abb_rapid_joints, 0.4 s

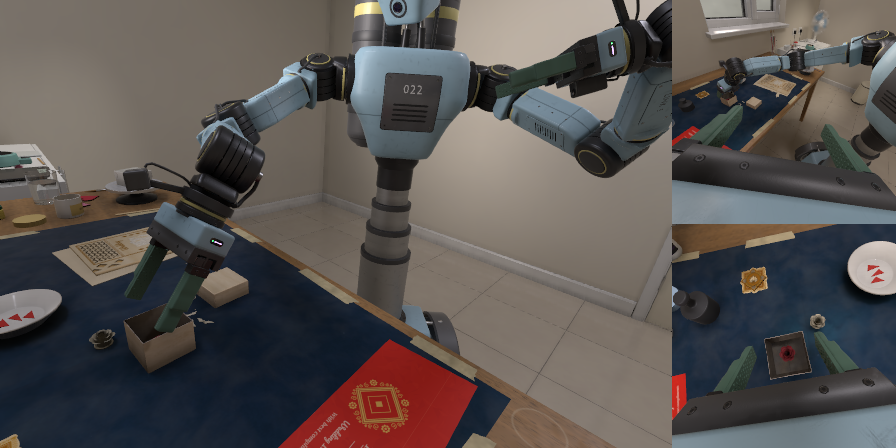R joints 61 35 -58 63 -150 76 66, 651 -396 73, 44 -39 -81, -65 -76 1, 82. L joints 62 31 -32 90 119 -88 128, 448 82 360, -22 -90 -36, -96 28 -10, 110. Torso joints 231. Camera 1006 -174 332, -93 1 -36, -2 100 6
T_ROB_R: MoveAbsJ [61.0,34.6,-58.1,63.3,-149.9,75.7,65.6], vmax, fine, tool0;
T_ROB_R: g_MoveTo 81.7;
T_ROB_L: MoveAbsJ [62.4,30.7,-31.6,90.4,119.0,-87.6,127.7], vmax, fine, tool0;
T_ROB_L: g_MoveTo 110.0;
Set_torso [231.3];

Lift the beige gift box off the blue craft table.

T_ROB_R: MoveAbsJ [59.9,34.1,-58.5,61.8,-150.4,73.4,65.6], vmax, fine, tool0;
T_ROB_R: g_MoveTo 78.7;
